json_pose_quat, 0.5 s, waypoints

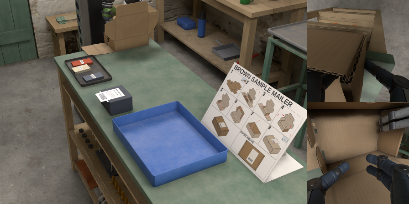R 564 -72 966, 14 43 -89, -9 90 42, 30, tips 0 -24 146, 12 23 146, -12 23 146. L 511 86 870, 32 -21 -92, 5 98 -21, 24, tips 0 18 143, 12 -24 145, -12 -22 145. Base. Camera 2642 -864 1878, -76 37 -54, 44 90 0
{"right": {"position": [0.564, -0.072, 0.966], "rotation": [0.078, -0.031, 0.972, 0.219], "gripper": 0.030, "thumb": [0.000, -0.024, 0.146], "index": [0.012, 0.023, 0.146], "middle": [-0.012, 0.023, 0.146]}, "left": {"position": [0.511, 0.086, 0.870], "rotation": [0.164, 0.007, 0.981, -0.108], "gripper": 0.024, "thumb": [0.000, 0.018, 0.143], "index": [0.012, -0.024, 0.145], "middle": [-0.012, -0.022, 0.145]}, "base": [0.000, 0.000, 0.000]}

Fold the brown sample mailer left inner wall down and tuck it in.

{"right": {"position": [0.560, 0.078, 0.978], "rotation": [0.048, -0.035, 0.924, 0.377]}, "left": {"position": [0.512, 0.086, 0.868], "rotation": [0.165, 0.005, 0.980, -0.109], "gripper": 0.007, "thumb": [0.000, 0.005, 0.139], "index": [0.012, -0.014, 0.144], "middle": [-0.012, -0.010, 0.142]}}
